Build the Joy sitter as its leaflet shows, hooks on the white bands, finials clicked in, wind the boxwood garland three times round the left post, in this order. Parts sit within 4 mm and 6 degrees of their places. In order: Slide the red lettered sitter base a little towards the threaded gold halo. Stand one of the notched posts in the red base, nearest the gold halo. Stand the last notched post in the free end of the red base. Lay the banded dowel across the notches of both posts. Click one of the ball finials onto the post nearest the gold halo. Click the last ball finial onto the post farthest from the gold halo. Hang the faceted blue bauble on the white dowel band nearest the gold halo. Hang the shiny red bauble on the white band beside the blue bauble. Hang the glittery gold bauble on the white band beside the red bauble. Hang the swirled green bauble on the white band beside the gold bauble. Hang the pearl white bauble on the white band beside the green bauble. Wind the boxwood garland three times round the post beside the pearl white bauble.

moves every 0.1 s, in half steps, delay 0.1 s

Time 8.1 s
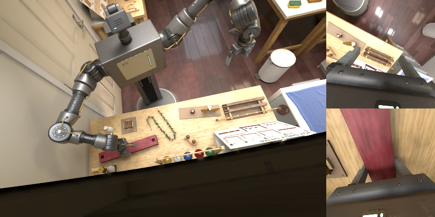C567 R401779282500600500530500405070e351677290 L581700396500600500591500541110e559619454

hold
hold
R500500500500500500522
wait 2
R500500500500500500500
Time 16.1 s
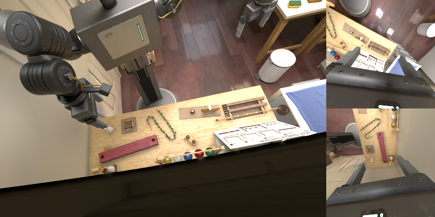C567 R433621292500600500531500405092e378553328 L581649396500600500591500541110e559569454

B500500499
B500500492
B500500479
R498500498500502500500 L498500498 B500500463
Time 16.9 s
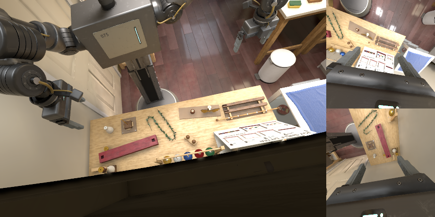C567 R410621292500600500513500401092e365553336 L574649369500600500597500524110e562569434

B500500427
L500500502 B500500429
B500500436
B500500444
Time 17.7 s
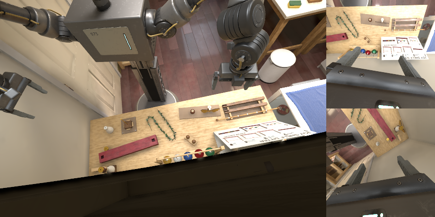C567 R367622304501600500480500402092e337553362 L547649323500600500600500491110e557568386

hold
hold
R500500500
hold
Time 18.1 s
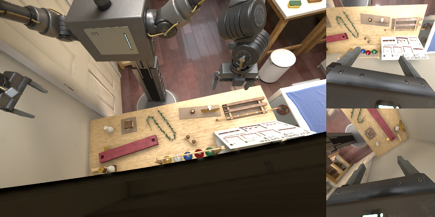C567 R368621304500600500480500402092e337553362 L548649324500600500600500491110e557569385

L496498498
hold
hold
hold
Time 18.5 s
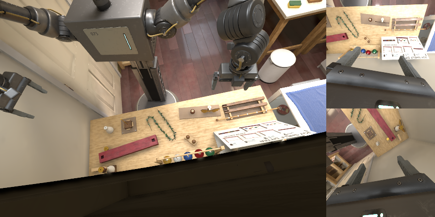C567 R368621304500600500480500402092e337553362 L547649323500600500600500491110e557569385

hold
L504502502
L512506504498500498500
L526510507
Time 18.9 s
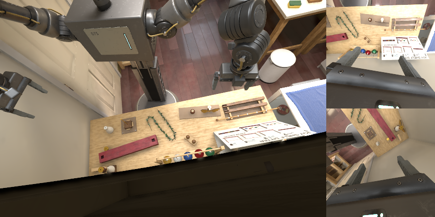C567 R368621304500600500480500402092e337553362 L548649324500600500600500491110e557569385

L542518511496502498500
L556526517496504496500e521520527
L566536522494504494500e523524533
L571544528494504492500e527530535
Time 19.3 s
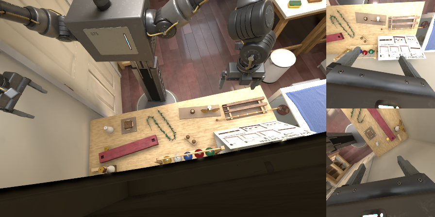C567 R368621304500600500480500402092e337553362 L557654326502600497599498490110e560572389

L575554534496506492500e533540537
L577564540498510492500e535546537
L579576546500512490500e535552537
L577586550502514490500e535560535
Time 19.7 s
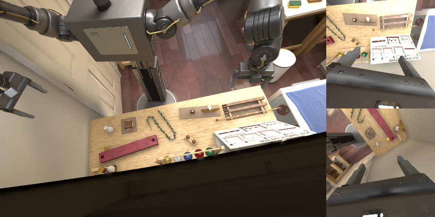C567 R368621304500600500480500402092e337553362 L572665333506600494599493484110e567580396

L571596554504516488500e535566531
L563606556506520488500e535574529
L551612555510526488500e533578523
L541616553514530488500e530580513
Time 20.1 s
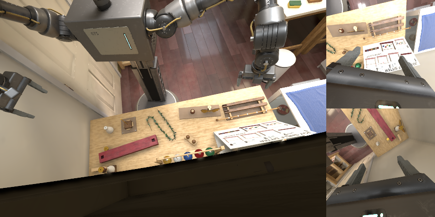C567 R368621304500600500480500402092e337553362 L586685343513599496595486472110e574593403

L529616551516534488500e526580505
L519614546518536488500e522578499
L511610540518540488500e518578492
L503602534520542486500e514576486
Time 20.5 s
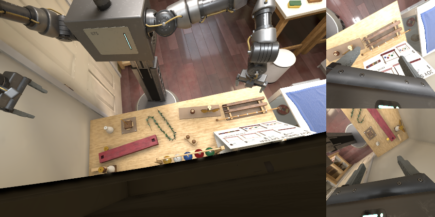C567 R368621304500600500480500402092e337552362 L592709353520598503584484449110e579609404

L499594528520544486500e510570480
L496582520520546488500e507560472
L496572514520546488500e505554470
L496560510520544486500e503548468
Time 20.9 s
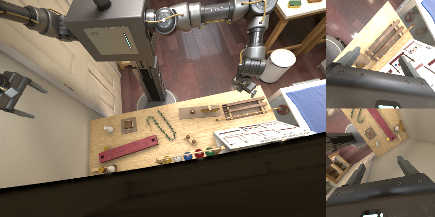C567 R368621304500600500480500402092e337553362 L592729359531594509559488420110e582626399

L498548504518542486500e499538468
L498540502516540488500e497532468
L498532498516536488500e495526472
L500524498514532490500e497522474
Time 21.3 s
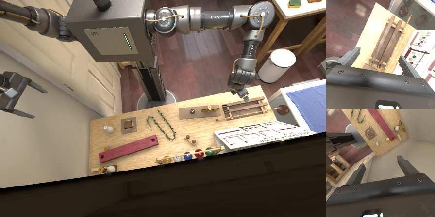C567 R368621304500600500480500402092e338553363 L591737359541591510536493407110e581631394

L502514492510526490500e497514478
L502512496508520492500e496514482
L500508496506514494500
L500504500504508496500
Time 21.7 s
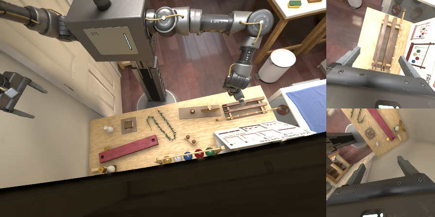C567 R368621304500600500480500402092e337553362 L592740358548587509519499402110e581635389

L500500500502504498500
L500500500
hold
hold
L498528498500500504460
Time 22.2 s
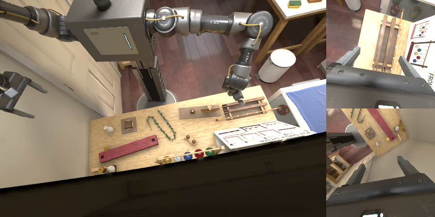C567 R368621304500600500480500402092e337553362 L592741358550586508517500401110e581636388

L496560498498500506460
L498582498500500504460
L500586500500500500460
L502576500500500498460
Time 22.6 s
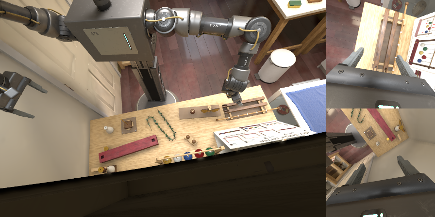C567 R368621304500600500480500402092e337553362 L591751358547588508517500401086e580640384

L502558504500500496463
L500532502
hold
hold
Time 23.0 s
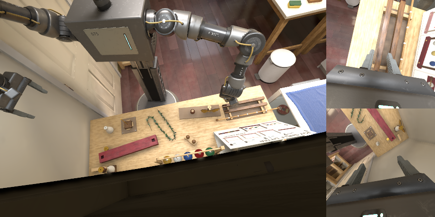C567 R368621304500600500480500402092e337553362 L592763358549587509517500401034e577648378

hold
hold
L500530500
L500556500
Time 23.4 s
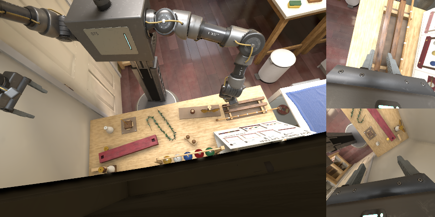C567 R368621304500600500480500402092e337553362 L592763358549587508517500401034e577649377

L498564500
L498552498
L498530500
L500510500
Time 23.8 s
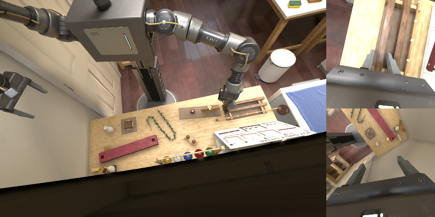C567 R368621304500600500480500402092e337553362 L592774358549587509517500401034e574656373

hold
hold
hold
L500500500500500498466
